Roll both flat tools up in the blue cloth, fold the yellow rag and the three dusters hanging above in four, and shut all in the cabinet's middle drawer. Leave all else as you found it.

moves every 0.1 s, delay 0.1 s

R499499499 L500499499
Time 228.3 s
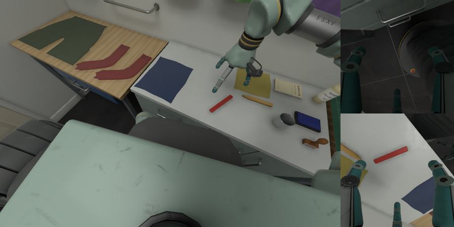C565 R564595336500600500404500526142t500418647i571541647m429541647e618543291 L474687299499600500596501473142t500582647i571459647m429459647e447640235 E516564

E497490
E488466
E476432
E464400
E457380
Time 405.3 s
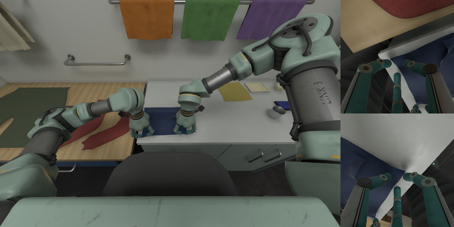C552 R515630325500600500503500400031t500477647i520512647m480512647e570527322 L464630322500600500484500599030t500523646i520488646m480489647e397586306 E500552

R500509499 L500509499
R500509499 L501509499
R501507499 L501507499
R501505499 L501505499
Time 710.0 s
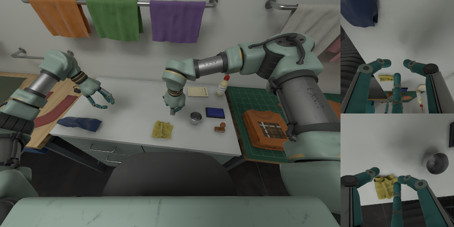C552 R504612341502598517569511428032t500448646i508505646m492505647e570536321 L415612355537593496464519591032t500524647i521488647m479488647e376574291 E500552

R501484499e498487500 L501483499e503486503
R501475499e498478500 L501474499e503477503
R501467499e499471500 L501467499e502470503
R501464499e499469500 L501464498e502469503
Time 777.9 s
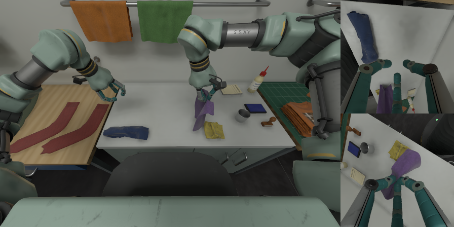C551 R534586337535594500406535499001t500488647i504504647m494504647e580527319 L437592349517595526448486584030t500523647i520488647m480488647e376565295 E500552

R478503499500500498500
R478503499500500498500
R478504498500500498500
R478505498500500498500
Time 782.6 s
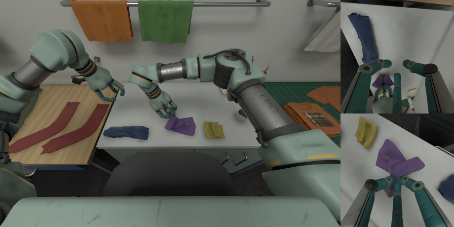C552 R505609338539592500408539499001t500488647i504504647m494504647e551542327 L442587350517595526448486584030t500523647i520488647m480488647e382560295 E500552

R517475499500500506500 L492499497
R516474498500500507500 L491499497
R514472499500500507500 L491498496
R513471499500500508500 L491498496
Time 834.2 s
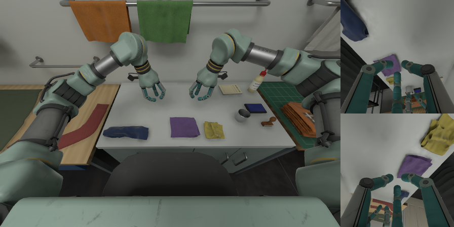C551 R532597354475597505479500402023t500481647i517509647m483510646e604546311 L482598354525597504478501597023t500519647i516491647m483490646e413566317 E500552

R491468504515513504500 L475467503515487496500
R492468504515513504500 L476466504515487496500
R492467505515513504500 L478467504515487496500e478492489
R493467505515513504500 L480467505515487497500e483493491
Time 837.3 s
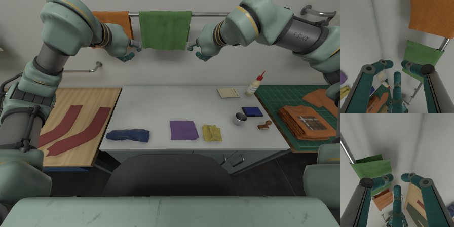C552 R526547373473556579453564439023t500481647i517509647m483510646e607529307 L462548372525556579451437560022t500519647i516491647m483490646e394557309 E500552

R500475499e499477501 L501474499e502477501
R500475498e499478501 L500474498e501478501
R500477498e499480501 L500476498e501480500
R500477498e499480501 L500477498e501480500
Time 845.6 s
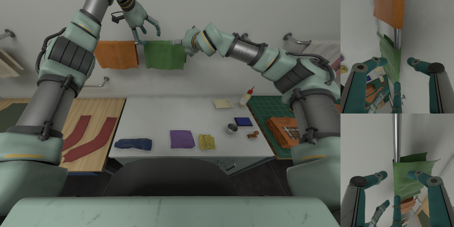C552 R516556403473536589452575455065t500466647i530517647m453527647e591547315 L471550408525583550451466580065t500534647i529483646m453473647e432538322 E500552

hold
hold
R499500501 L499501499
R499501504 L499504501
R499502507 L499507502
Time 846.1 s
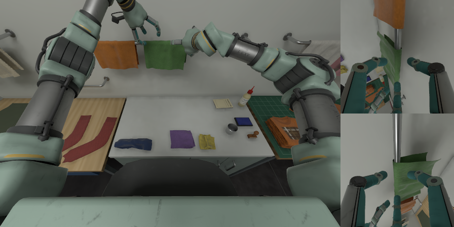C552 R516556404473536589452575455065t500466647i530517647m453527647e591547315 L471551409525583550451466580065t500534647i529483646m453473647e432538322 E500552

R500503509 L500509503
R500503510 L500510504
R499504510 L500510504
R499503510 L500510504
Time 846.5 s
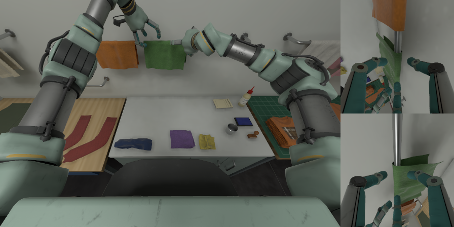C552 R516558408473536589452575455065t500466647i529517647m453527647e589548316 L471554411525583550451466580065t500534647i529483646m453473647e433539323 E500552

R499504510 L499509503
R500503509 L499508503
R500502507 L499506502
R500500504 L499504500
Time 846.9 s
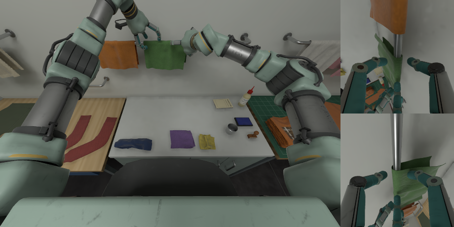C552 R516559411473536589452575455065t500466647i530517647m453527647e588550317 L471558413525583550451466580065t500534647i529483646m453473647e434540323 E500552

hold
hold
hold
hold
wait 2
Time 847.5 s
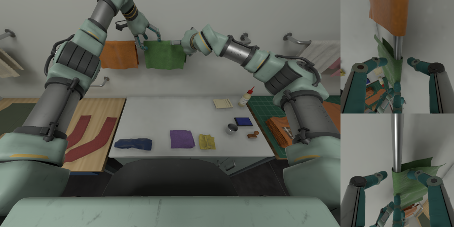C552 R516560412473536589452575455065t500466647i529517647m453527647e587550317 L471558413525583550451466580065t500534647i529483646m453473647e434541323 E500552

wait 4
Lt500496502i497502501
Lt500495501
Lt500495501
Lt500494500i496502500
Lt500494500i496503500
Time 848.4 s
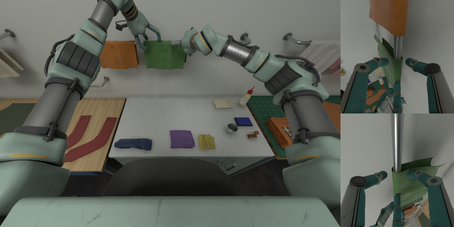C552 R516560412473536589452575455065t500466647i529517647m453527647e587550317 L471558413525583550451466580059t500528648i526485647m453473647e434541323 E500552

Lt500493500i496503500
Lt500493499i496503500
Lt500492499i495503499
Lt500492498i495503499
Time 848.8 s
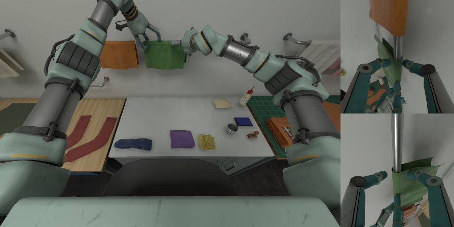C552 R516560412473536589452575455065t500466647i530517647m453527647e587550317 L471558413525583550451466580051t500521648i522488647m453473647e434541323 E500552

L500499496t500492498i495503499
Lt500491497i495503499
Lt500491497i495503499
Lt500491497i494503498
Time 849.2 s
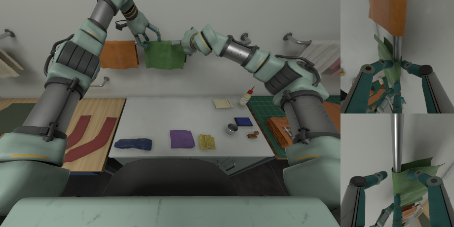C552 R518561413474536590452575456065t500466647i529517647m453527647e589551317 L474559414526583550452466581044t500517648i517490647m453473647e436541324 E500552

Lt500491497i494504498
Lt500491497
Lt500490497i495505498
Rt500504500i497498500 Lt500490496i495505497
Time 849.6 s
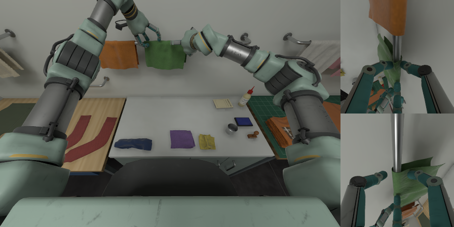C552 R516559412473536589452575455065t500466647i530517647m453527647e587550317 L471557413525582551451466580041t500515648i514490646m453473647e434540323 E500552

Rt500504502i497498501 Lt500490496i495505498
Rt500505501i497498501 Lt500488495i495505498
Rt500505501i497498501 Lt500489494
Rt500506501i496497500 Lt500489494i495505497
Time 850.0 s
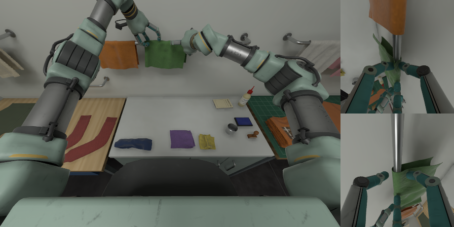C552 R516559412473536589452576455060t500471648i527515648m453527647e587550318 L471557413525582551451465580036t500510646i511492646m453473647e434540323 E500552

Rt500506500i495497499 Lt500490495i495507496
Rt500507499i495497499 Lt500492497
Rt500508498i495497499
Rt500508498i495497499
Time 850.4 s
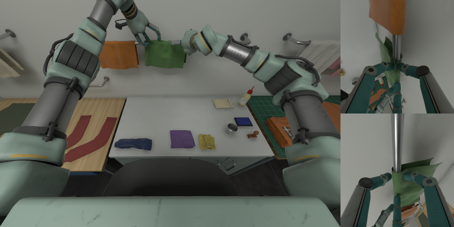C552 R516560412473536589452575455052t500478648i522513647m453527647e587550318 L471557413525582551451465580035t500509645i510491645m453473647e434540323 E500552

Rt500508498i495497499 Li496507497
Rt500507498i495497499
Rt500508498i495497499
Rt500508498i495497499
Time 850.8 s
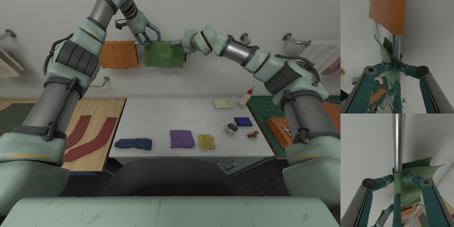C552 R516559412473536590452576456043t500485647i516510646m453527647e587550318 L471557413525582551451465580034t500509645i510492645m453473647e434540323 E500552

Rt500508498
Rt500509497i495496498
Rt500509496i495495498
Rt500510496
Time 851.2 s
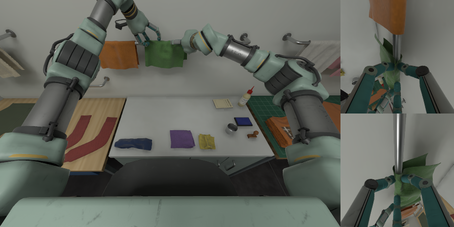C552 R516559412473535590452576456039t500490646i514510647m453527647e587550318 L471557413525582551451465580034t500509646i510492645m453473647e434540324 E500552

Rt500510496i495495498
Rt500509496
Ri495494498
Rt500509496
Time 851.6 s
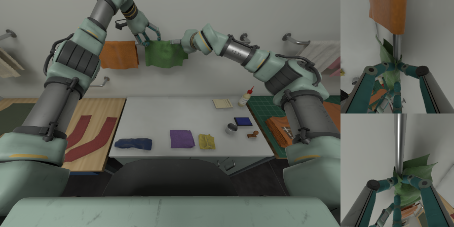C552 R516558412473535590452576456035t500494645i513510646m453527647e587550318 L471557414525582551451465580034t500509646i510492645m453473647e435540324 E500552

Ri495494497
R500504501
R500504501 L500504498
R500504500i496491497 L499503498
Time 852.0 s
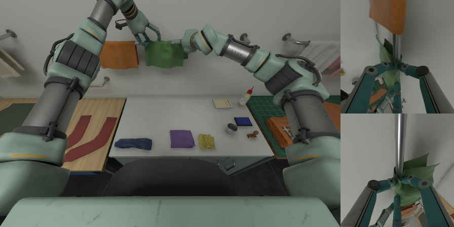C552 R516558412473535590452576456034t500495645i512511646m453527647e587550318 L471557414525582551451465580034t500509646i510492645m453473647e435540324 E500552

R500503499 L499502497
R500503498 L499502496500500500500
R501502498 L499501496
R501502497498500500500i497493497 L498500495
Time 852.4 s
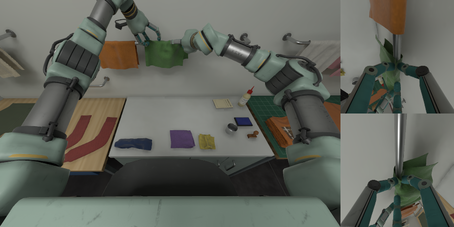C552 R516558412473535590452576456034t500495645i512510646m453527647e588549318 L471557413525582551451465580034t500509646i510493645m453473647e434541324 E500552

R501501496 L498499495
R501501496 L498499495
R501499496 L499499496500500500500
R501497496 L499498496
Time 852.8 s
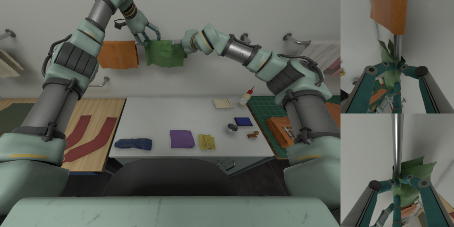C552 R516559410473537589452575454031t500498643i512509646m453527647e588549317 L471556412525582551451465580032t500507645i510493645m453473647e433541323 E500552

R501496495 L499497495501500500500
R501496495 L499496495
R501497495499500500500 L499496495
R500497495e498496501 L499495495
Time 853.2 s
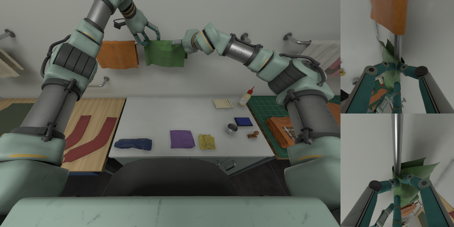C552 R516558409473537589452575454031t500499643i512509646m453527647e589549316 L470556411525582552451465580032t500507645i510493645m453473647e431541323 E500552

R500497495e498496501 L499495495501500500500
R500497495 L499495495
R501498495 L498497495
R501497495499500500500 L499496495
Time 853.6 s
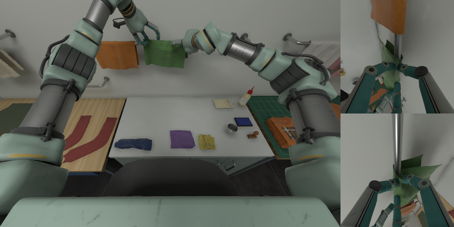C552 R517558408473538589452574454031t500499643i512509646m453527647e590548316 L470555410525581552451464579032t500507645i510493645m453473647e430542323 E500552

L499496495
R500497496 L500496495501500500500
R500498496 L499497496
R500498496
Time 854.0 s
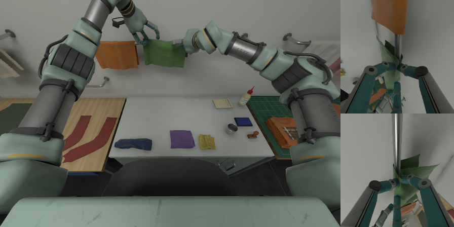C552 R517558407473539588452574453031t500499643i512509646m453527647e590547316 L470554410525581553451464579032t500507645i510493645m453473647e429542322 E500552

L499498497
hold
L500498497
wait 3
R500495497499500500500 L500496495
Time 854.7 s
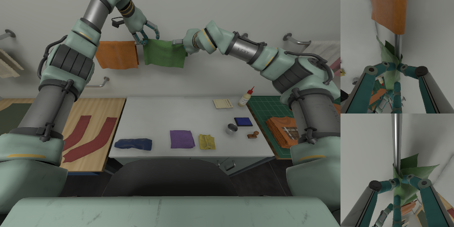C552 R517558407473539588452574453031t500499643i512509646m453527647e590547316 L470554410525581553451463579032t500507645i510493645m453473647e429542322 E500552

R500492496497500500500 L500494493501500500500
R500486493495500500500 L500490488503500500500
R499482491493500500500 L499487484504500500500
R499478488491500500500 L499484481505500500500
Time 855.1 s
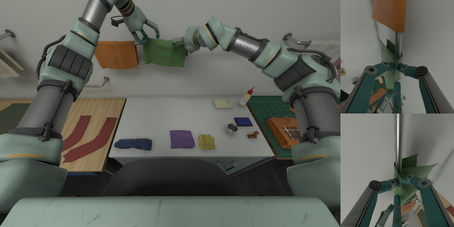C552 R517556406473542587452572450031t500499643i513509646m453527647e590545316 L470552408525580554451462578032t500507645i510493645m453473647e428542322 E500552

R499476486489500500500 L499482478505500500500
R500476484488500500500 L499483477505500499500
R500478483487500499500 L500484476505500500500
R500480482487500499500 L499486476505500500500
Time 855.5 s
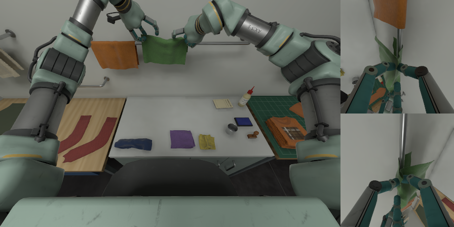C552 R517548401473553580452565441031t500499643i513509646m453527647e589535315 L470546401525576560451457576032t500507645i510493645m453473647e420544321 E500552

R500482482488500500500 L500488476505500500500
R500485481488500500500 L499491476505500500500
R500488481488500500500 L499493476505500500500
R500491481489500500500 L499495476504500500500e488509496
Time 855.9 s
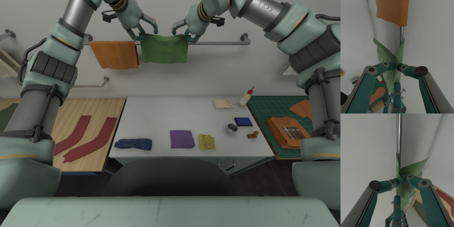C552 R517544396473564572452556433031t500499643i513508646m453527647e588527314 L470543394525572564451452573032t500507645i510493645m453473647e414545319 E500552

R500494480490500500500 L499496476503501500500
R500496479493500500500 L499498475
R500498478 L499498475
R499499476 L498500475
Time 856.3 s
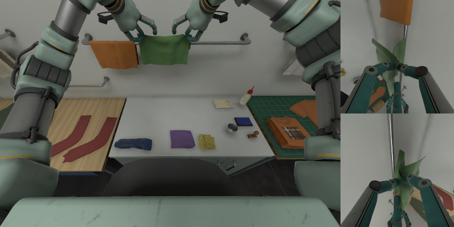C552 R517542389473570566452550428031t500499643i513508646m453527647e588524313 L469542387525570566451450572032t500507645i510493645m453473647e410546317 E500552

R498500475 L498500475500500500500
R497501473 L497501475
R496502473 L497502474
R496503472 L496503474
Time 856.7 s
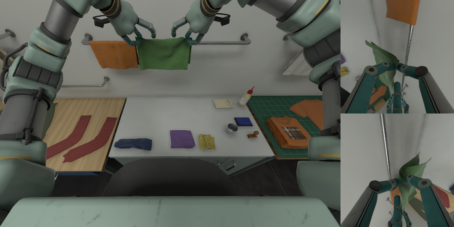C552 R516543383473570566452550428031t500499643i513508646m453527647e590523312 L468543380525570567451450571032t500507645i510493645m453473647e406546316 E500552

R496504473 L496504475
R496505475 L496505477
R496506477 L497506480
R497505482 L498505484
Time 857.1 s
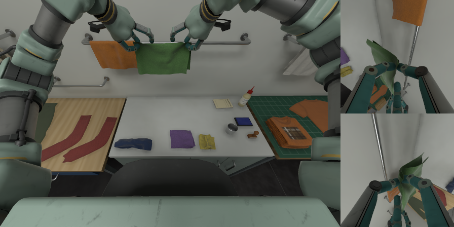C552 R515545374474570566452550428031t500499643i513508646m453527647e593523310 L467545372526570567451450571032t500507645i510493645m453473647e400546313 E500552

R498504486 L499503488
hold
hold
L500499498
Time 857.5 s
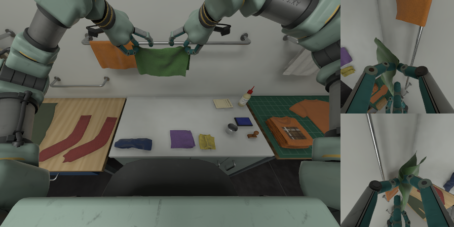C552 R514546371473570566452550428031t500499643i513508646m453527647e594523310 L467546370526570566451450571032t500507645i510493645m453473647e398546312 E500552

hold
hold
hold
hold
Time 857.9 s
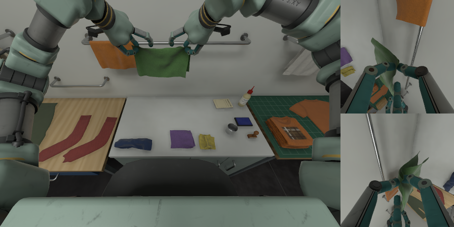C552 R514546371473570566452550428031t500499643i513508646m453527647e594523310 L466546370526570566451450572032t500507645i510493645m453473647e398546312 E500552

R501499498 L501498499
hold
hold
L501498499
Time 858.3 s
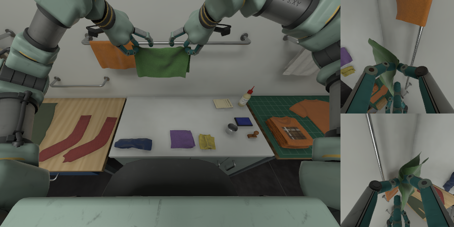C552 R514546370473570566452550428031t500499643i513508646m453527647e594523310 L467546370526570566451450572032t500507645i510493645m453473647e398546312 E500552

hold
hold
R500498498
hold
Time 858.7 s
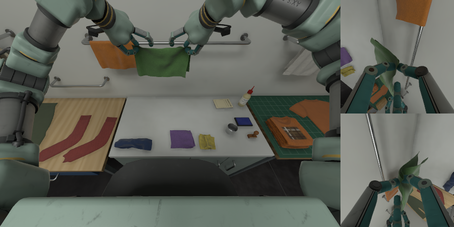C552 R514546370473570566452550428031t500499643i513508646m453527647e594523310 L467546370526570566451450572032t500507645i510493645m453473647e398546312 E500552

hold
R500501498 L500501498
R500506498e500506500 L500506498e504512502
R501514499e500514500 L500514499e504520502
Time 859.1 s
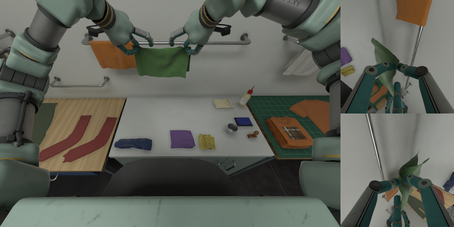C552 R514546370473570566452550428031t500499643i513508646m453527647e594523310 L467546370526570566451450572032t500507645i510493645m453473647e398546312 E500552

R501523499e500523500 L500523499e504528502
R501530499e500531501 L501530499e502533502
R500531499e499532501 L501531499e502533501
R500530499e499533501 L500530498e502533501
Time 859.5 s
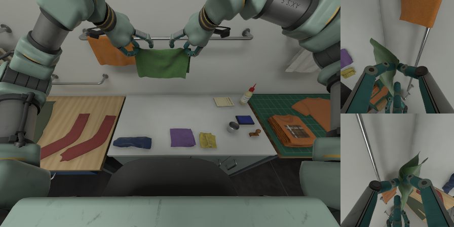C552 R517557371473570566452550427031t500499643i513508646m453527647e598532311 L469557370525570566450450571032t500507645i510493645m453473647e401557312 E500552

R500529498e499533501 L500529498e502533501
R500528498e499532501 L500528498e502532501
R500527498e499532501 L500527498e503531502
R500528498e499532501 L500528499e503531501
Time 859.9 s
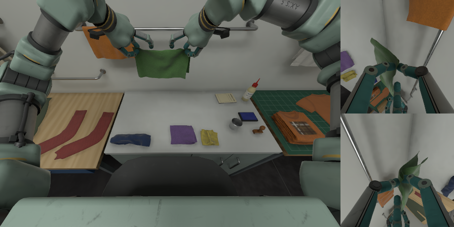C551 R519548372474570566452550428031t500499643i513508646m453527647e599523312 L471548372526570566451450572032t500507645i510493645m453473647e403547314 E500552

R500528499e499532501 L500528499e503532502
R500530499e499533502 L501530499e502533501
R500526499e499530501 L500526498e502530501
R500527498e499530501 L500527498e502530501
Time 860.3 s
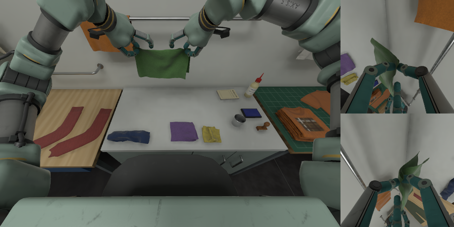C552 R514551371473570566452550427031t500499643i513508646m453527647e594527311 L466551371525570566451450571032t500507645i510493645m453473647e398551312 E500552

R500524498e499529501 L500524498e503529501
R500521498e498527501 L500521498e503526502
R500513499e498520501 L501513499e504518502
Re499511500 Le503511503
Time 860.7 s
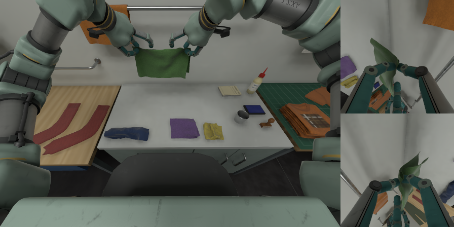C551 R513548374473570565453549427031t500499643i513508646m453527647e594525315 L466548374525570567450450571032t500507645i510493645m453473647e398549315 E500552

hold
hold
hold
L500500498
